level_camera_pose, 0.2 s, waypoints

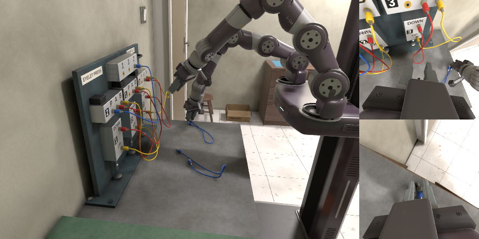R 56 565 1239, -19 92 34, 86 -1 50, 19. L -21 315 991, -52 77 36, 57 1 82, 29. Base. Camera 592, 0 42 91, 100 0 0
R514641560481592534586499550019 L495579498448577536557501582029 B500500500

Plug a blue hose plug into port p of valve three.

R514644559481592534586499550019
